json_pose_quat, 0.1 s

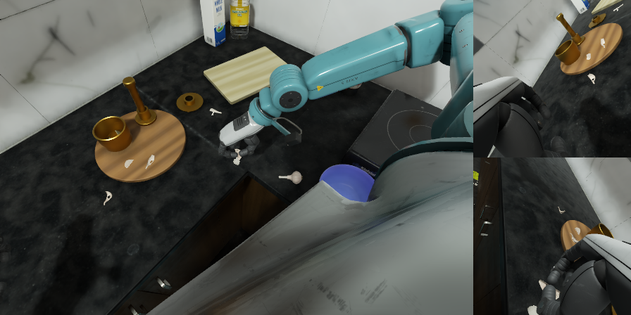R 367 -239 82, -1 -3 -100, 52 86 -3, 0, tips 18 36 106, 20 52 108, 6 44 68. L 395 257 121, 16 -7 -98, -88 43 -17, 18, tips 17 -24 106, 17 -70 108, 6 -44 74. Base. Head -37 57. Camera 106 -42 583, 43 -32 -84, -60 -80 0
{"right": {"position": [0.367, -0.239, 0.082], "rotation": [0.002, -0.267, -0.963, 0.014], "gripper": 0.000, "thumb": [0.018, 0.036, 0.106], "index": [0.020, 0.052, 0.108], "middle": [0.006, 0.044, 0.068]}, "left": {"position": [0.395, 0.257, 0.121], "rotation": [0.048, -0.527, 0.845, -0.074], "gripper": 0.018, "thumb": [0.017, -0.024, 0.106], "index": [0.017, -0.070, 0.108], "middle": [0.006, -0.044, 0.074]}, "base": [0.000, 0.000, 0.000], "head": [-0.644, 1.001]}

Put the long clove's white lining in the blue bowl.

{"right": {"position": [0.347, -0.251, 0.083], "rotation": [0.006, -0.276, -0.961, 0.013], "thumb": [0.018, 0.038, 0.105], "index": [0.020, 0.050, 0.107]}, "left": {"thumb": [0.017, -0.024, 0.107], "index": [0.017, -0.069, 0.107], "middle": [0.006, -0.044, 0.073]}}
